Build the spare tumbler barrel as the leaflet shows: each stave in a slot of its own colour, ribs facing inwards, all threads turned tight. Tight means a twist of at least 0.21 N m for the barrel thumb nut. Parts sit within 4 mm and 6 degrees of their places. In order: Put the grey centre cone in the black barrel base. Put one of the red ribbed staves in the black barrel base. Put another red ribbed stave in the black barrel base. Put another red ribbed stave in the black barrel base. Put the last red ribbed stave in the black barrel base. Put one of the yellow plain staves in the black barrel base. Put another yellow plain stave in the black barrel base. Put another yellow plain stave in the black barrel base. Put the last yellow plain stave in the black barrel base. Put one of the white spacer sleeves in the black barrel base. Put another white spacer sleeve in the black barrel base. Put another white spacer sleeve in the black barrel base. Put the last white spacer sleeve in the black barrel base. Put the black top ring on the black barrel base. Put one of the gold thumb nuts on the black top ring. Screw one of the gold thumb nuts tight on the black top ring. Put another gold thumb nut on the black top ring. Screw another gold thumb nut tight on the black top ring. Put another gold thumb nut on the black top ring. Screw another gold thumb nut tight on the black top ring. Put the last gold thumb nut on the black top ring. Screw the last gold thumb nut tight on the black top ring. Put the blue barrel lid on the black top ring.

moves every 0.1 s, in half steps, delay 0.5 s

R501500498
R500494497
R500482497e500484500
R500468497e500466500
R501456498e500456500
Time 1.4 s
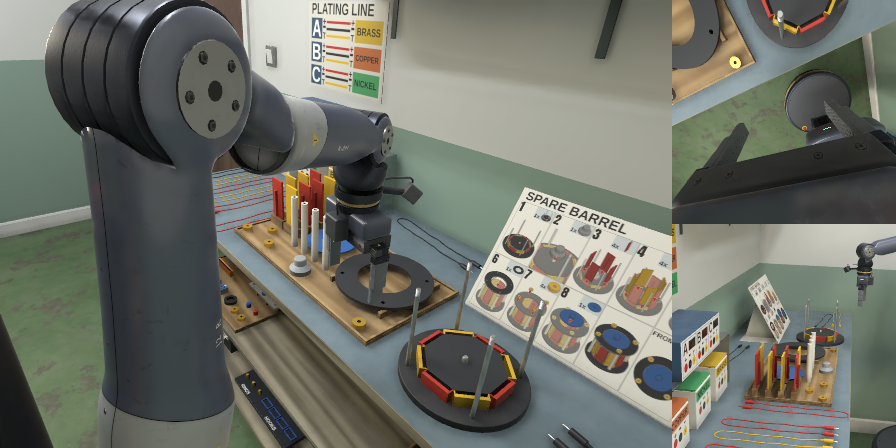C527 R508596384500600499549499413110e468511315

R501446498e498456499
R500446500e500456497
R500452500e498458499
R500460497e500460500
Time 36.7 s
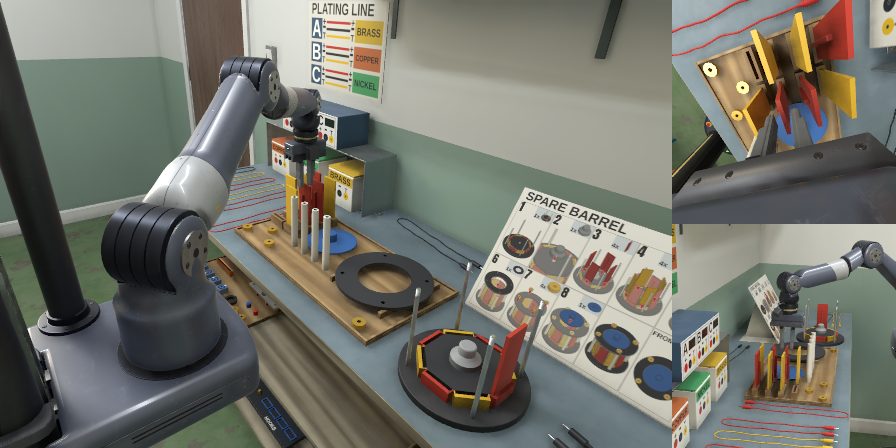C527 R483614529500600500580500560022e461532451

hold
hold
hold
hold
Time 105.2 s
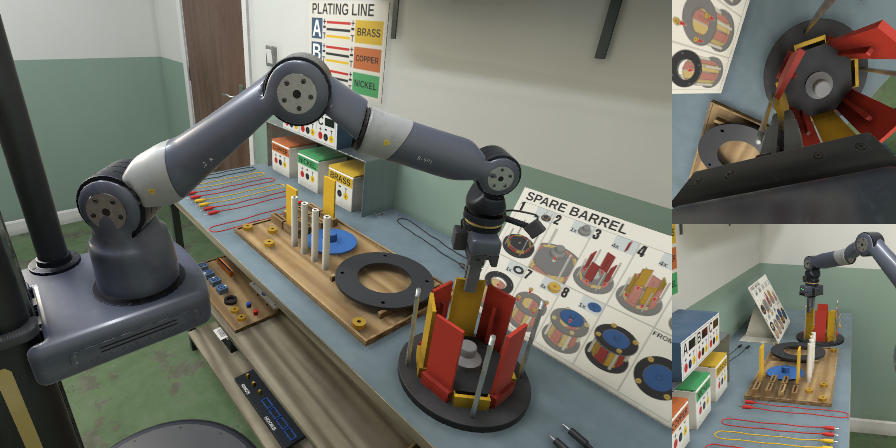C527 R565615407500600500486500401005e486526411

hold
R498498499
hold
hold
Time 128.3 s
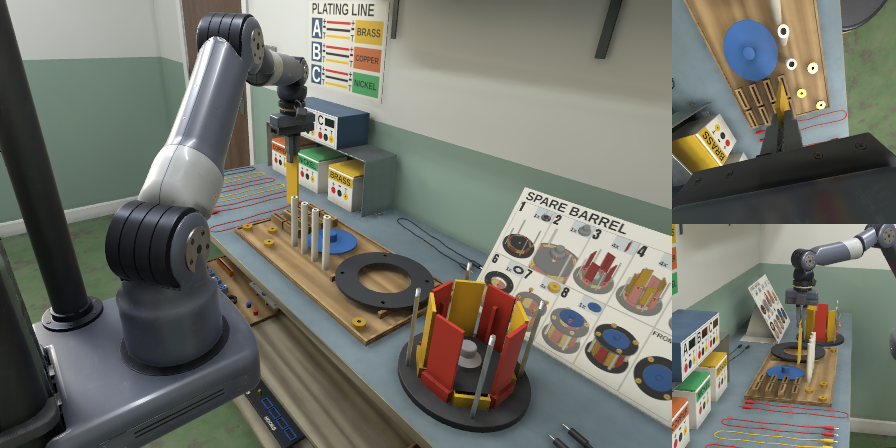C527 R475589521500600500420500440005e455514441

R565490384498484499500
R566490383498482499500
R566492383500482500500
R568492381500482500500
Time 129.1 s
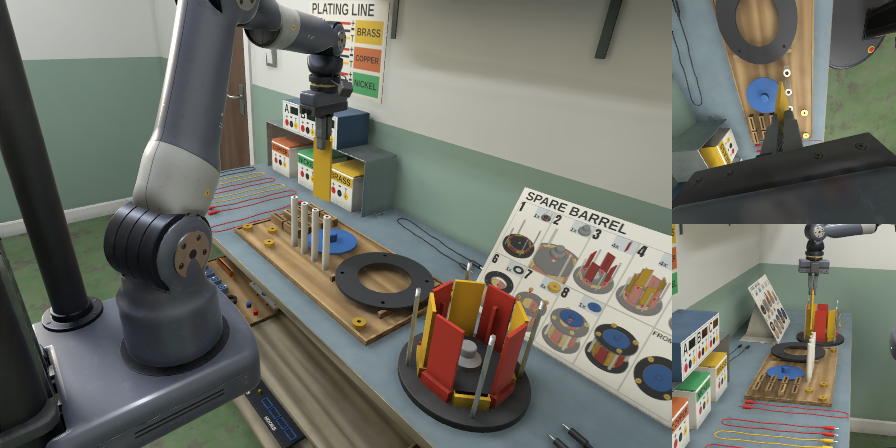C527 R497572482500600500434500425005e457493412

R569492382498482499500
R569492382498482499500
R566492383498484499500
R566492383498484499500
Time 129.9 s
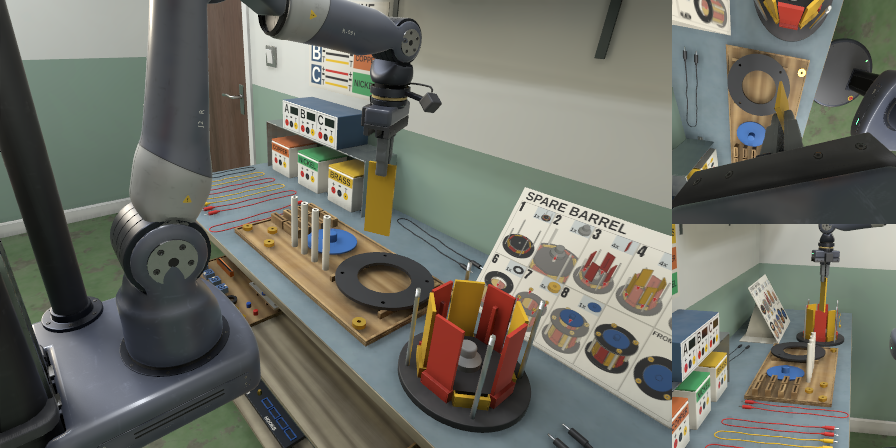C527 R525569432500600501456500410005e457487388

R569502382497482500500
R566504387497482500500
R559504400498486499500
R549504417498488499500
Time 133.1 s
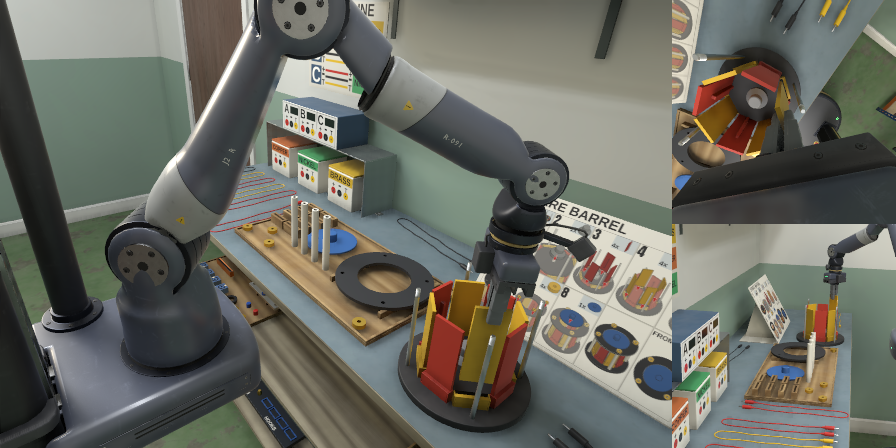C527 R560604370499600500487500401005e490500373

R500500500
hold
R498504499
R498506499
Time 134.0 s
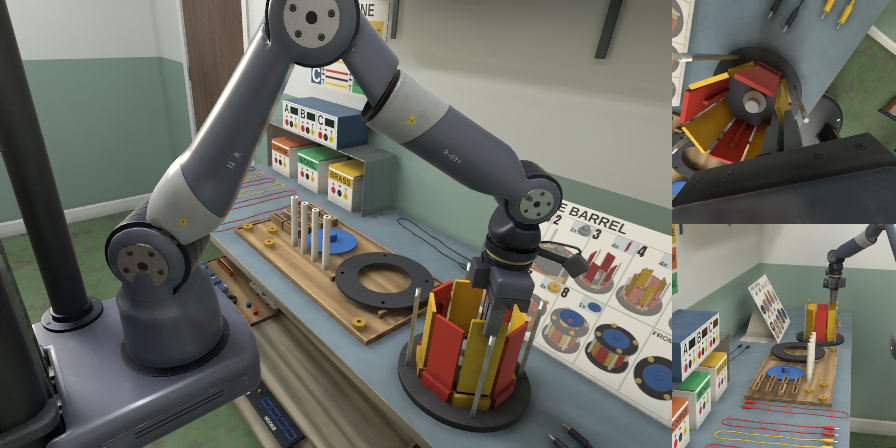C527 R560609370499600500487500401005e492501373

R500510500
R500508500
R498508499
R498508499
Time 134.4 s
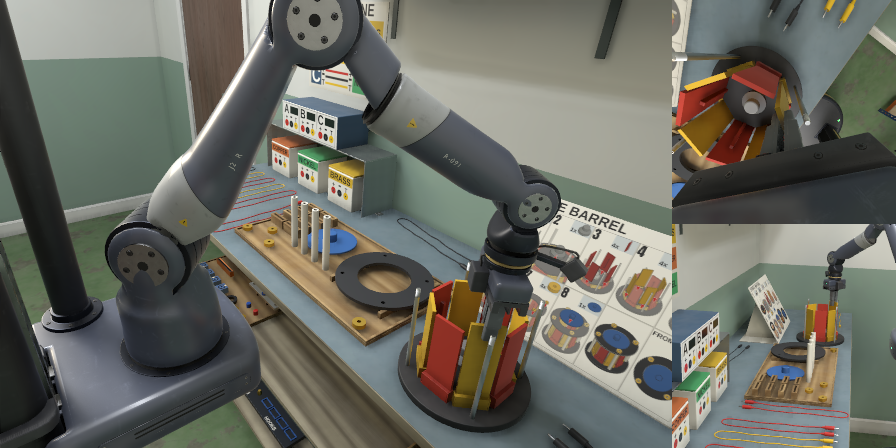C527 R560611370499600500487500401005e493502373

R500510500
R500510500
R500508500
R498506499498500499500
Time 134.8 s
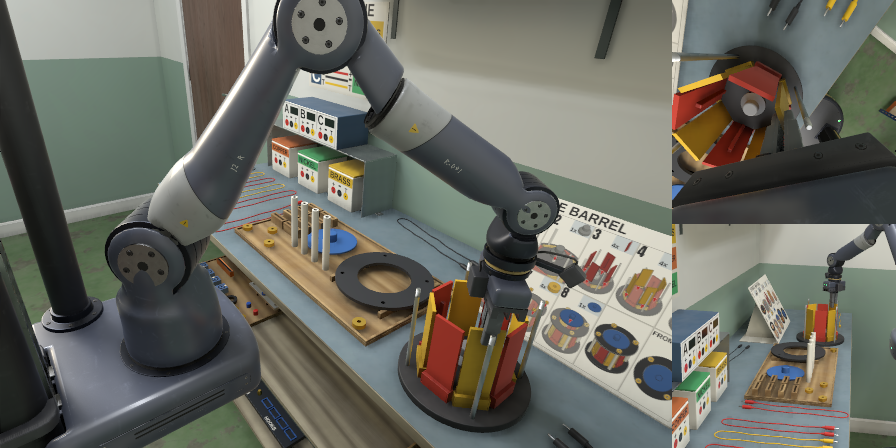C527 R560613370499600500487500401005e494503373

R498504499
R498498499500500500500
hold
hold
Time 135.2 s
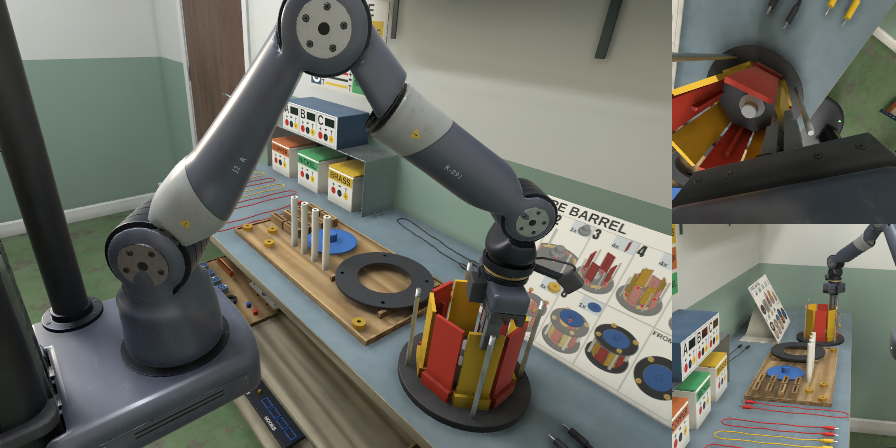C527 R560615370499600500487500401005e495504373

hold
hold
hold
R500500500500500500510
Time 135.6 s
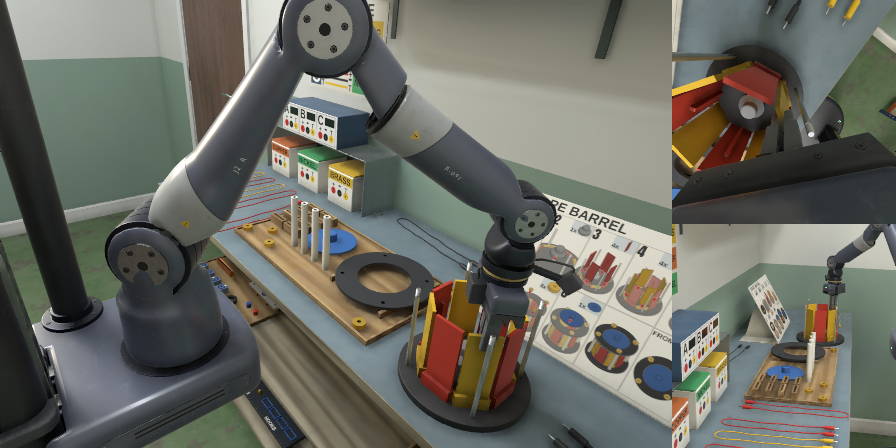C527 R560616370499600500487500401005e495504373

R500500500500500500508
hold
hold
R497498500
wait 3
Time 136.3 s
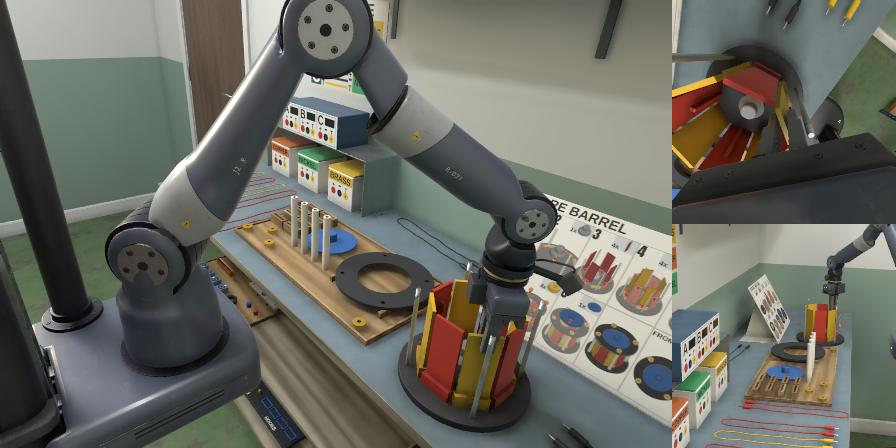C527 R560616370498600500487500401013e495504373

R498480499
R497458500
R497436505
R490426515500502500503
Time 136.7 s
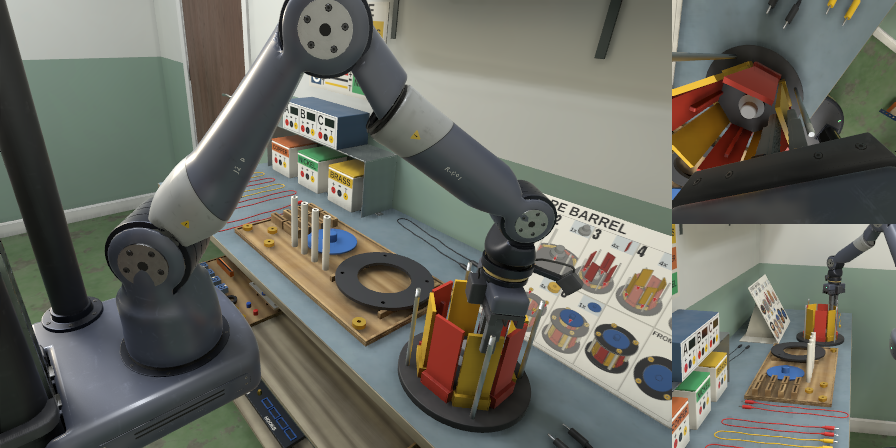C527 R560616370499600500487500401013e495504373

R471436543
R454456575500504500504
R440478597500506500500
R436492604500508500503
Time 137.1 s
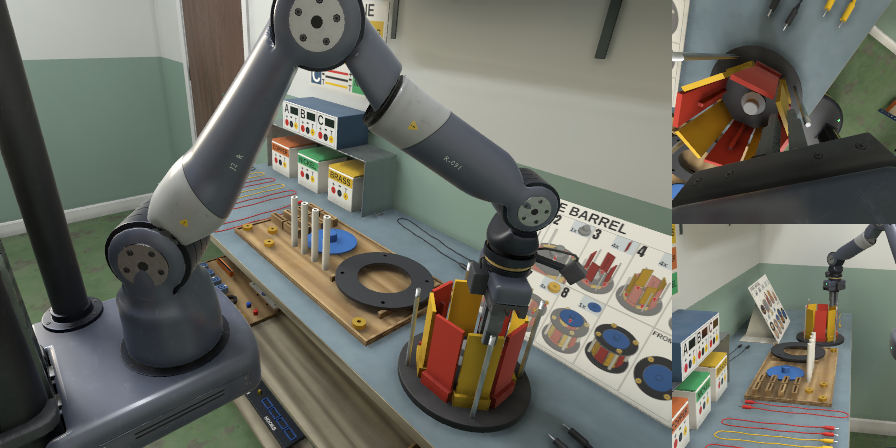C527 R560610370499600500487500401013e493502373

R435498608500508500500
R434500610502508501503
R432502609502508501500
R432504609502508501500
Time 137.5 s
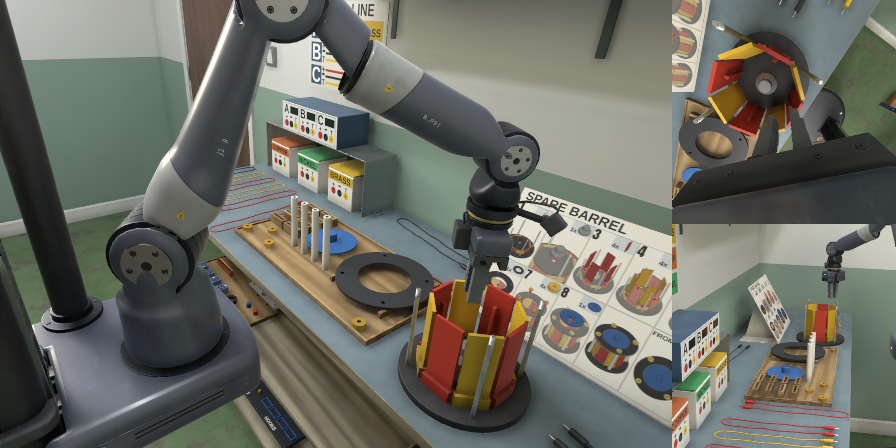C527 R553598382499600500484500401019e483496377

R434506610502506501500
R434508610503508500503
R435510608503508500500
R432510609502508501500
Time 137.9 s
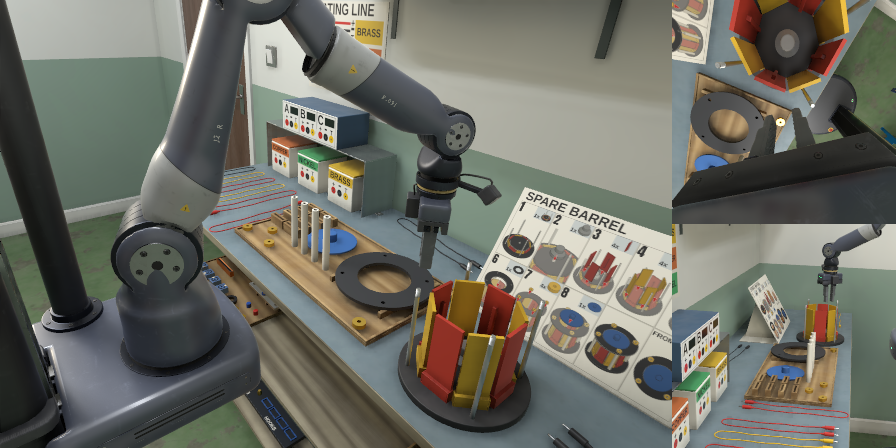C527 R539598406499600499478499402025e474492385

R434510610502508501500
R434510610502506501503
R435512608502506501500
R434510610502508501500
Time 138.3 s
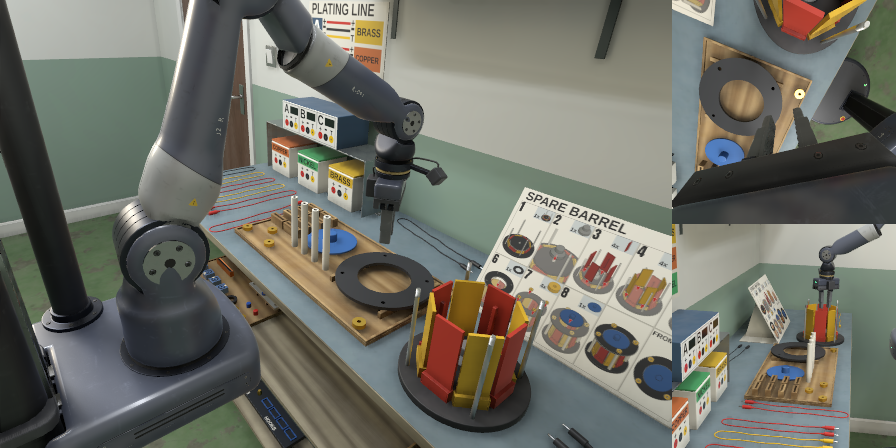C527 R525599429500600500473499404028e468490393

R435510608502508501500
R437512605502508501500
R445516591503506500500
R456518572503504500503
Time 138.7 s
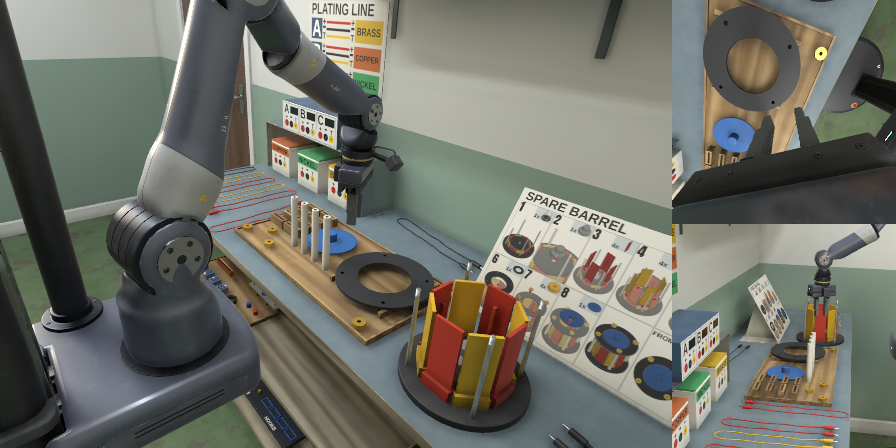C527 R511601453500600499468499405031e465492402

R471520548
R483522527502502501500
R492514511
hold
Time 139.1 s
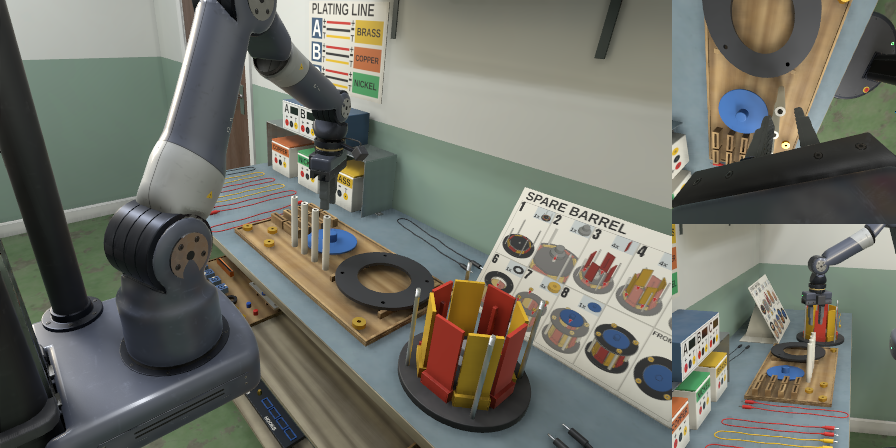C527 R497604476500600499462499407031e463496415

R501498498500500500500
hold
hold
hold
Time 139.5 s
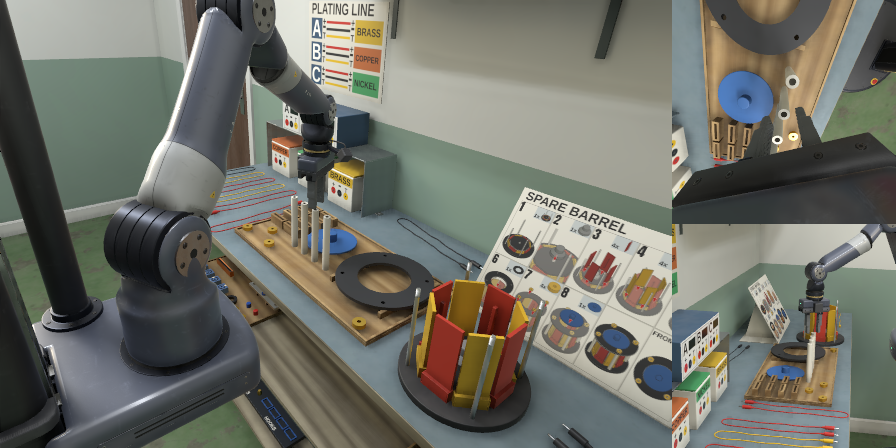C527 R491609486500600500461500408034e461501423

hold
R501500496
R502498494
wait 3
R498516496
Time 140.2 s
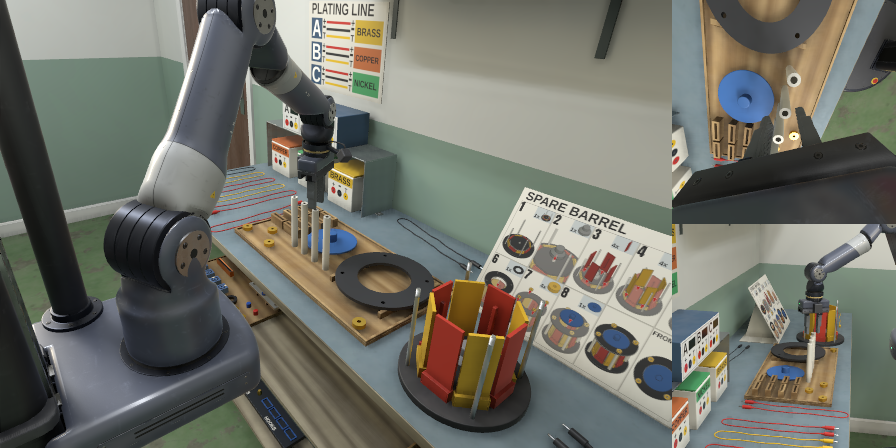C527 R491609486500600500461500408034e462501424

R498532496
R498538496
R498532499
R500518497
hold
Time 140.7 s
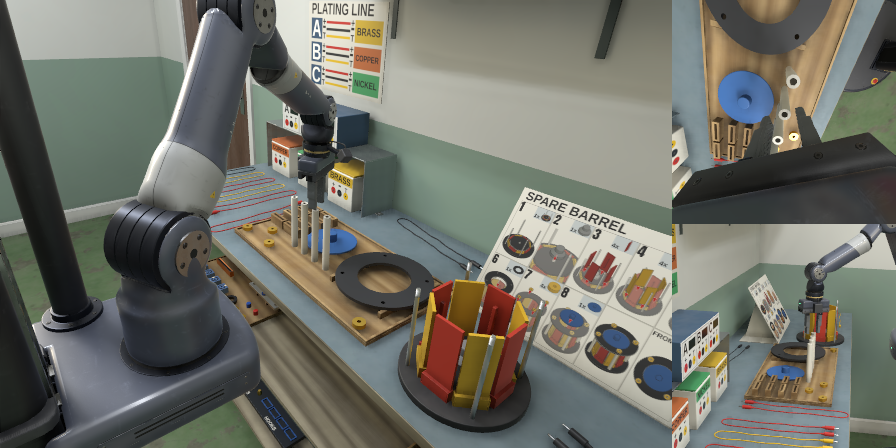C527 R491609486500600500461500408034e462501423

hold
R501498498500500500466
hold
hold
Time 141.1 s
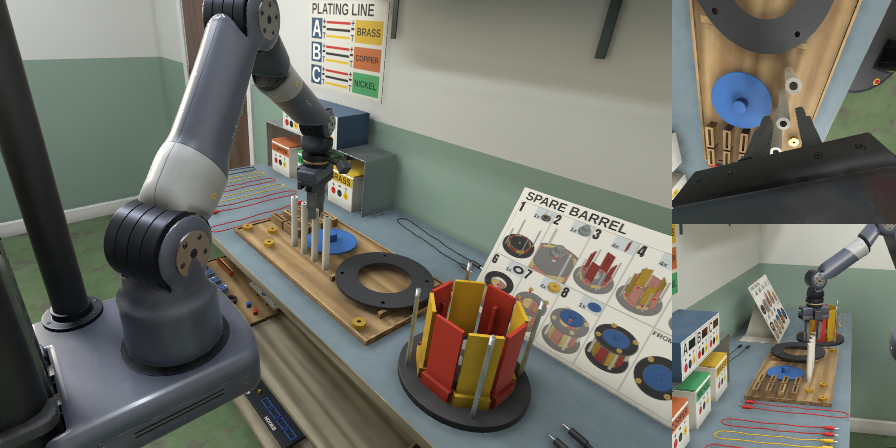C527 R491616485500600500461500408034e463503427

hold
hold
hold
hold
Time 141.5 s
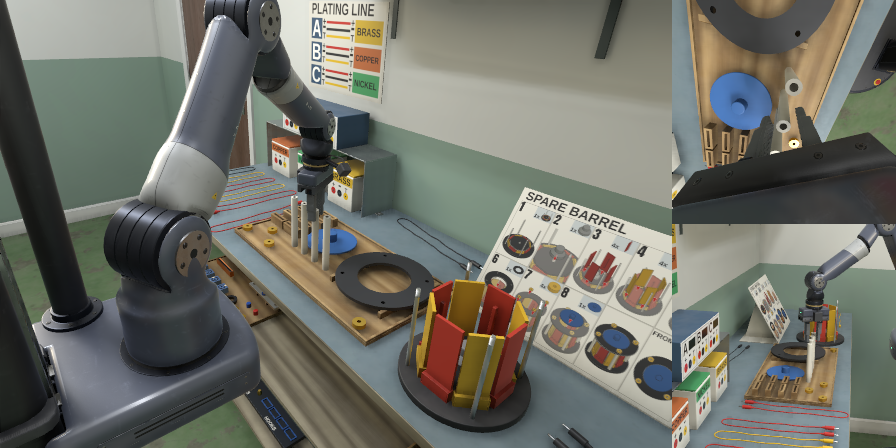C527 R491617485500600500461500408034e463504427

hold
R500478497
R500456497
R500436497
R500424497
R501400496
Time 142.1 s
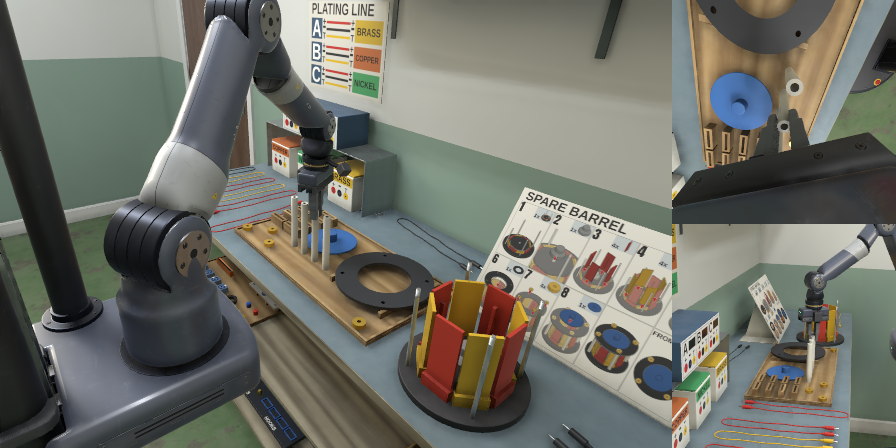C527 R491617486500600500461500408016e463504427

R503382490
R508378479500498500500
R516388467
R530418440500496500500
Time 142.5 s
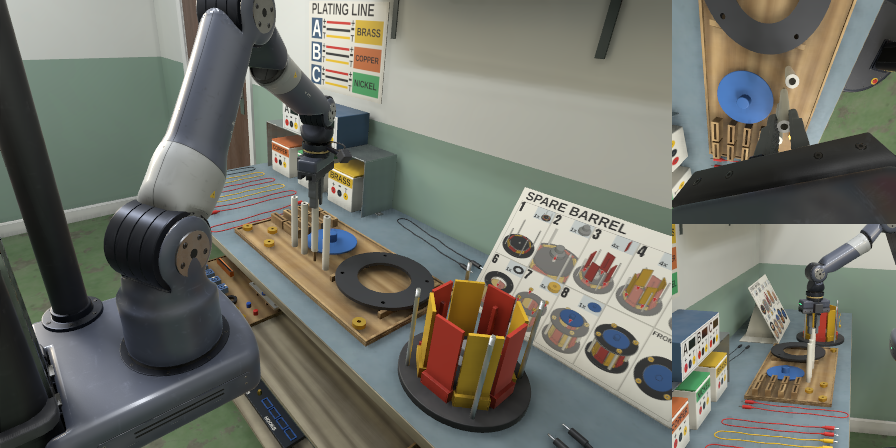C527 R491607485500600500461500408016e461501423

R545448409500492500500
R553472388500490500500
R559484380500490500500
R560488378498490499500
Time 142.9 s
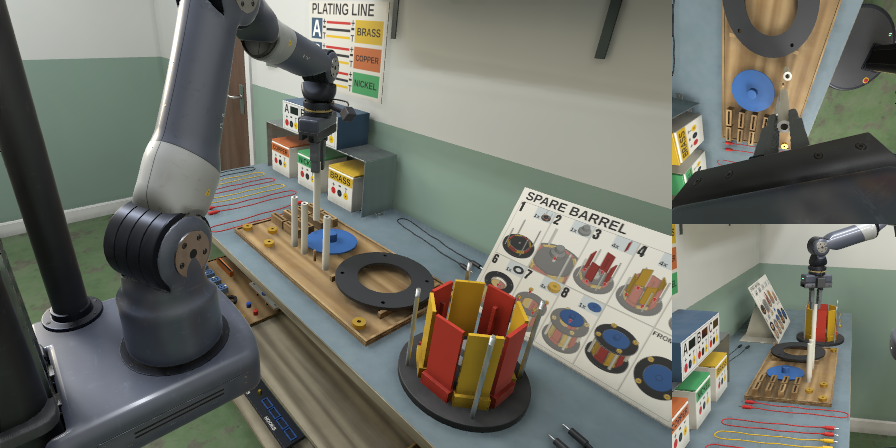C527 R492582483500600500461500408016e457494413

R560490378497490500500
R561490377497490500500
R563490378498490499500
R563490378498490499500
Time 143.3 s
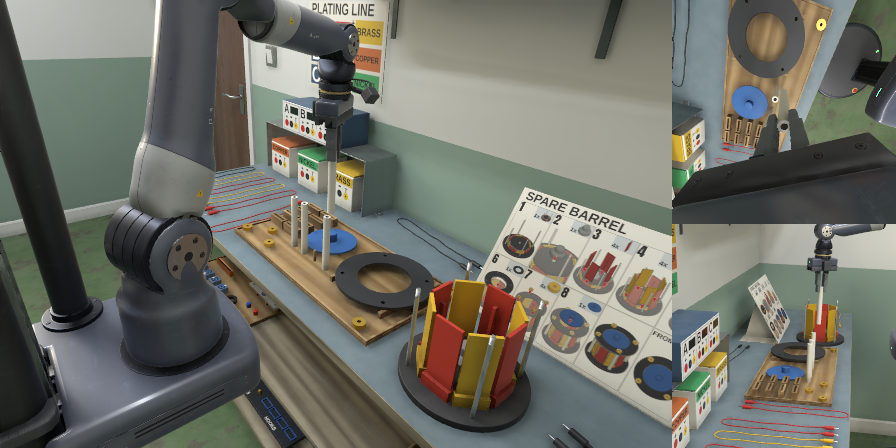C527 R502572463500600501467501406016e455489399

R561492377498490499500
R561492377498490499500
R558494381497490498500
R554498393497490498500
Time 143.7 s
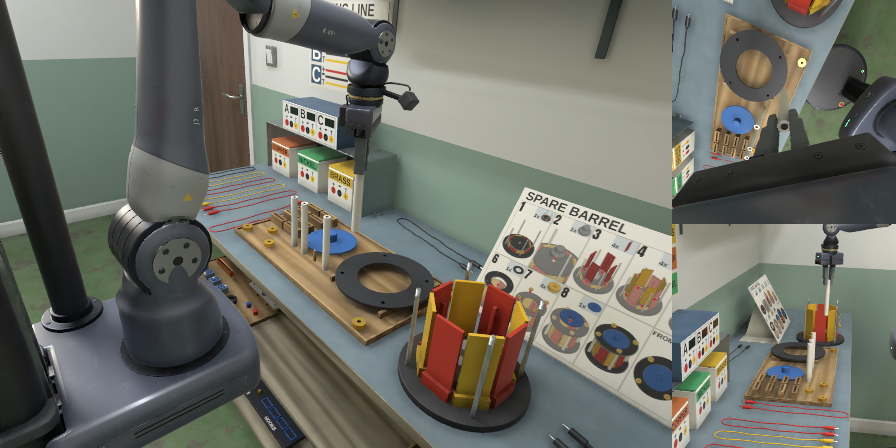C527 R515569437499600500474500404016e452486388

R547504410498492499500
R534508436498494499500
R521508456
R511504478
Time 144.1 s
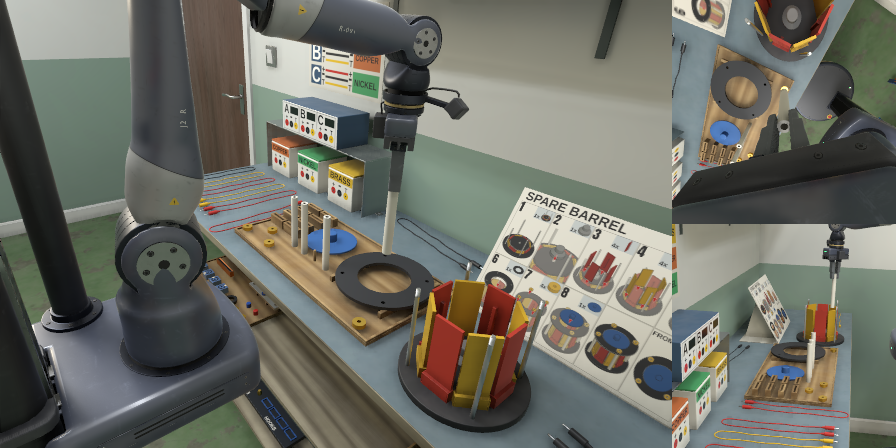C527 R528567411499600501481501402016e452485382

hold
hold
R500500500
hold
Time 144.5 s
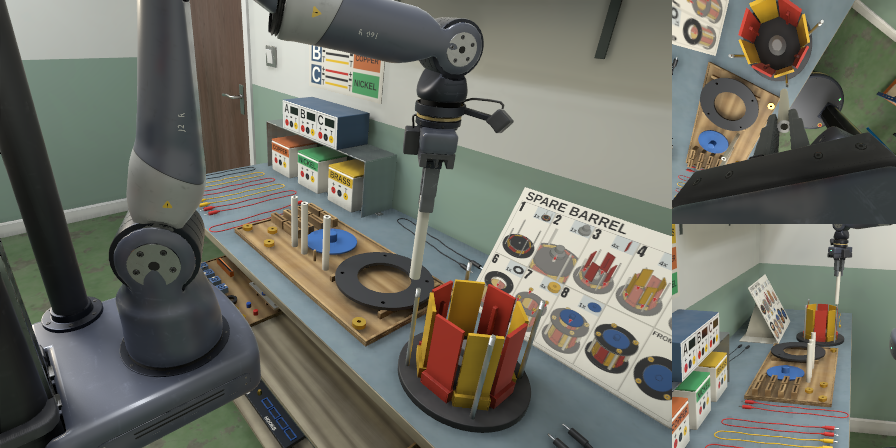C527 R536568394500600500486500401016e456486379

hold
hold
R499500502
hold
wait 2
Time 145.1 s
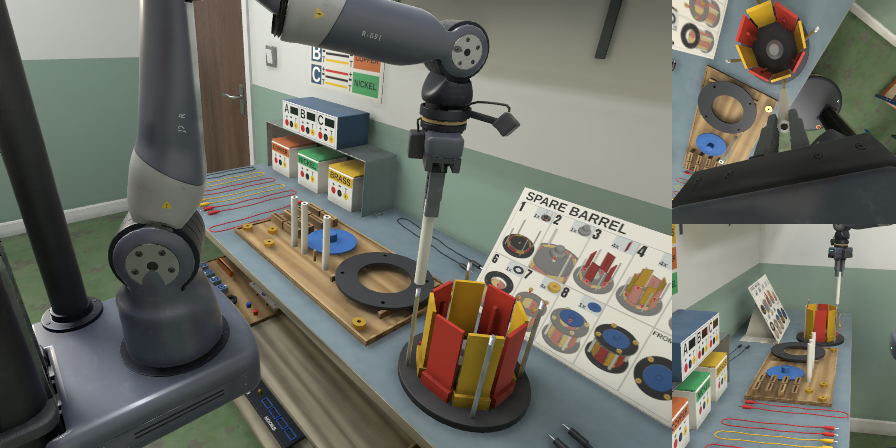C527 R537569392500600500486500401016e457486379

R500502500
R501504498
R501508498
R501508498
R500508500
R498508499
R498510499
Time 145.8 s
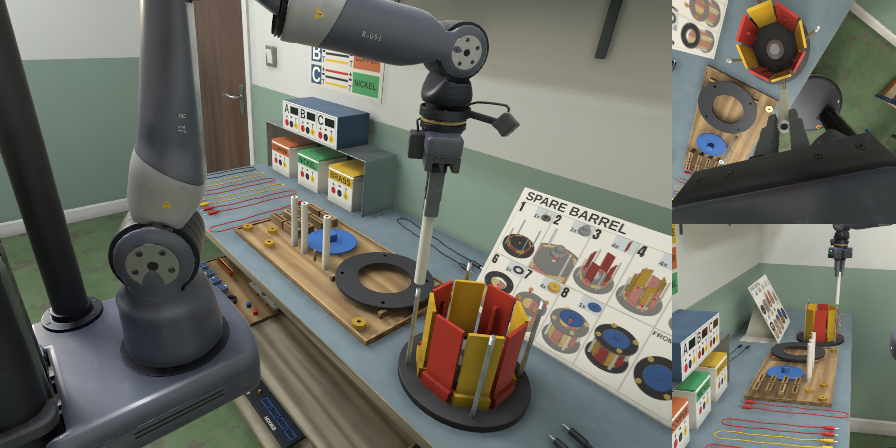C527 R537569393500600500486500401016e457486379

R501510498
R500508500
R500508500
R498506499500498500500
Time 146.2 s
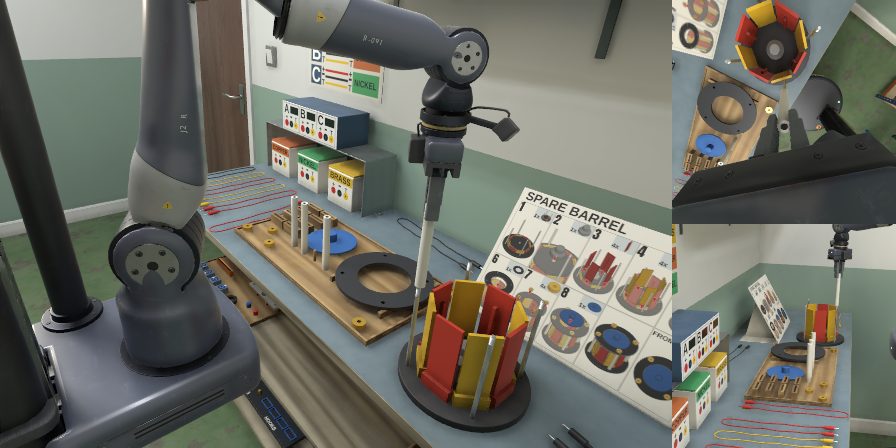C527 R537571392500600500486500401016e458486379

hold
hold
R500500500
hold
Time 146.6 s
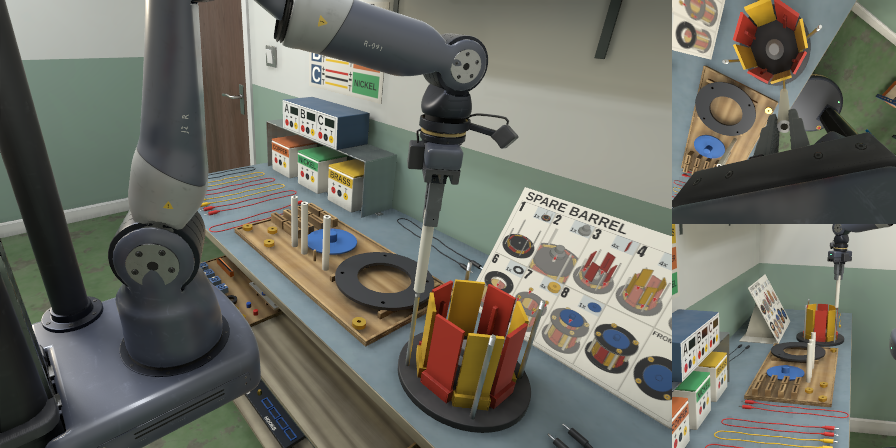C527 R537573392500600499486499401016e459486379

R500510500
R498526499
R498550499
R498568499
R498580499
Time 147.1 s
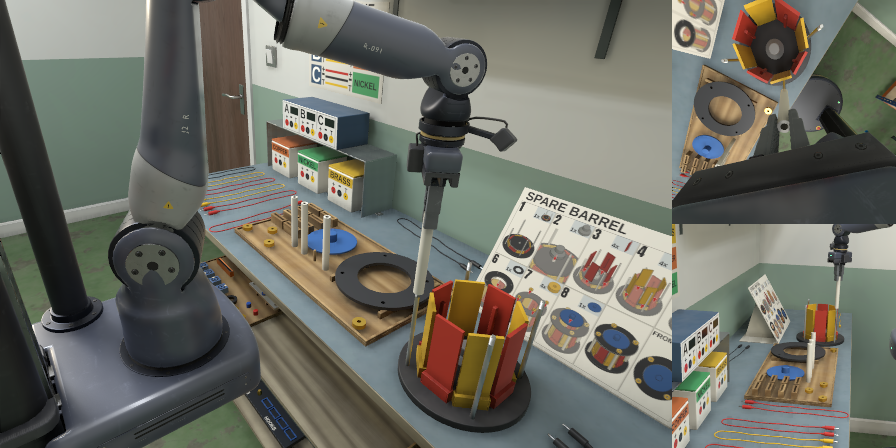C527 R537574392500600499487499401016e459486379

R501584498
R501584498500502500500
R498584499
R498576499
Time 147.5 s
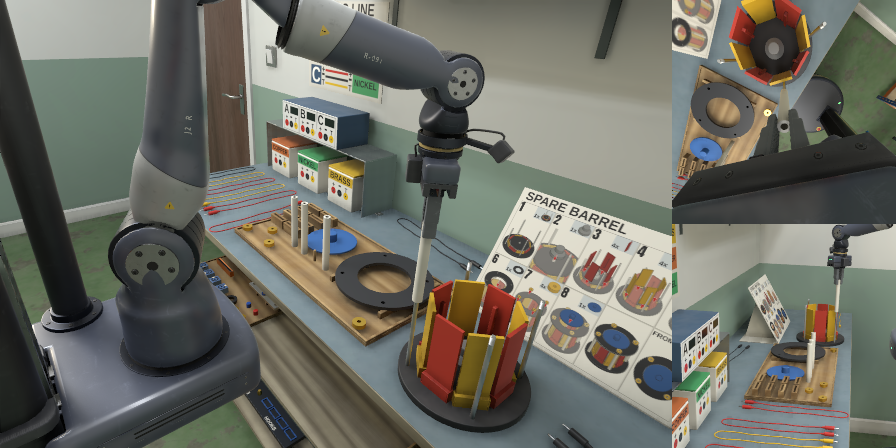C527 R537580392500600499487499401016e461487380

R498568499
R498554499
R498536499
R498520499
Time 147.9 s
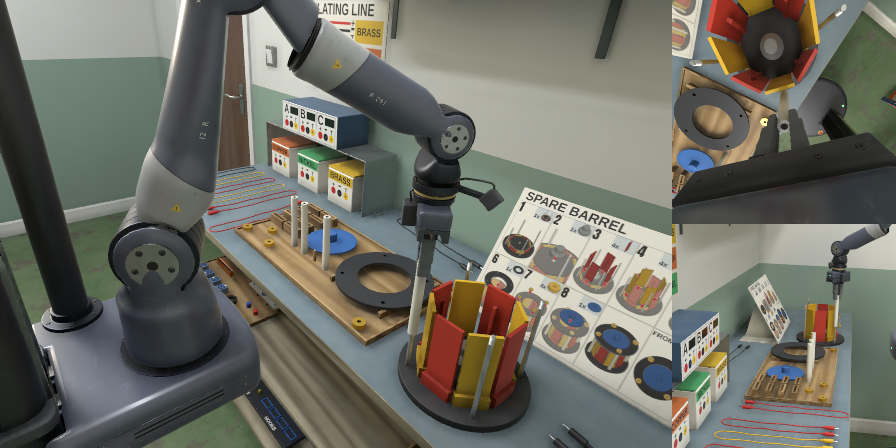C527 R537598392499600499487499401016e470490381

hold
hold
R498502499500500500510
hold
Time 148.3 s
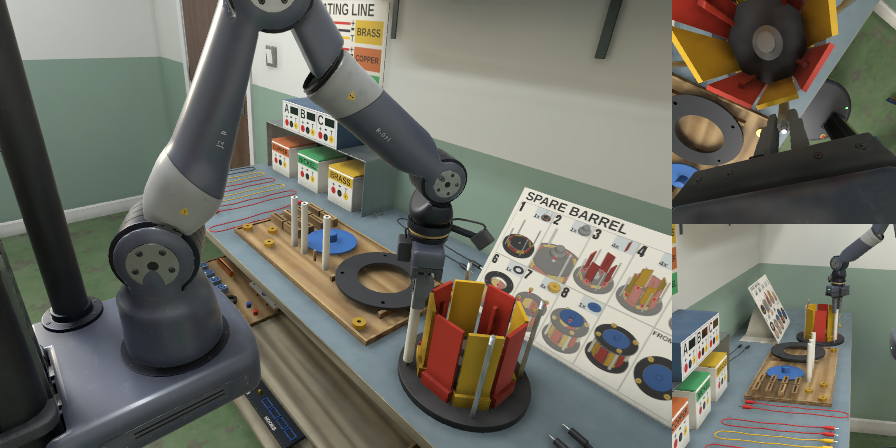C527 R537613392499600499486499401016e479494383

hold
hold
hold
hold
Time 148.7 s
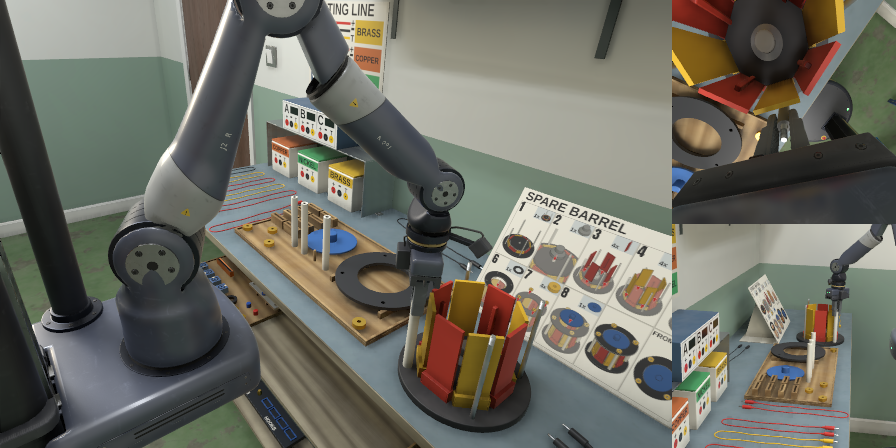C527 R537616392500600500486499401016e481495383

R500478500
R499452502
R494430508
R489422519500504500500
R472438549500510500500
R455464581502516501503
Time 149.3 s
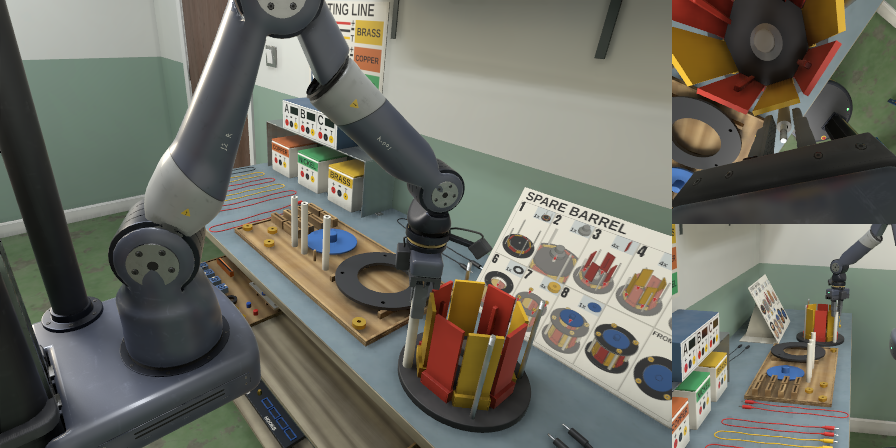C527 R537616392499600499486499401026e481495383

R444486603502520501500
R438500615502524501500
R435506618502524501500
R434508617502524501500
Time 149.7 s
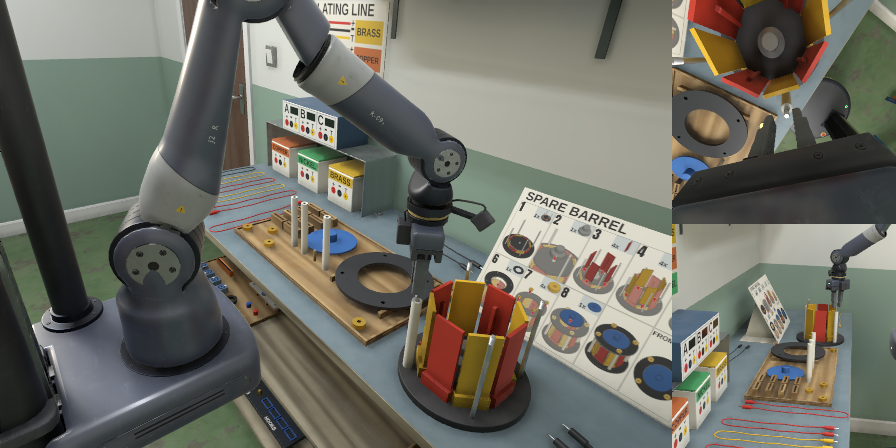C527 R536603394500600499485499401026e472491382

R435510616502524501500
R434510620502524501500
R434510620502524501500
R435510618502524501503
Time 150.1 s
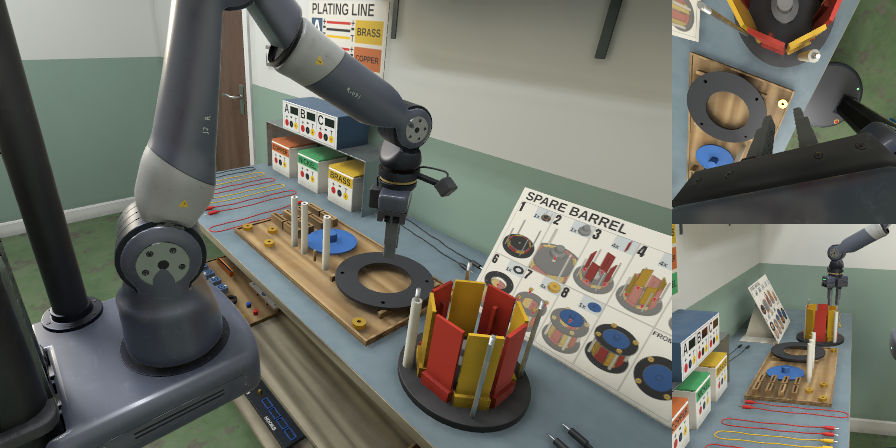C527 R525598415500600500471500404029e464488387

R435508618502524501500
R435508618502524501500
R435510618502524501500
R435510618502524501500
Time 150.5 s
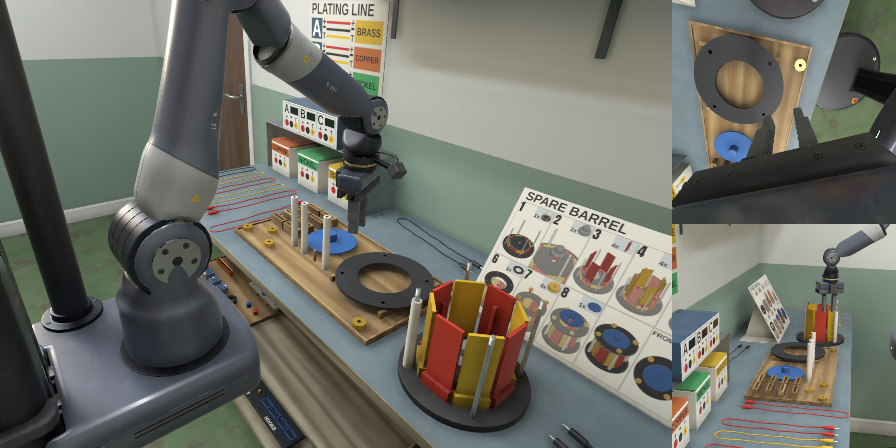C527 R511600440500600499455499411029e461489396

R436510617502524501500
R438510611502524501500
R446512599503522500500
R455516583503518500500
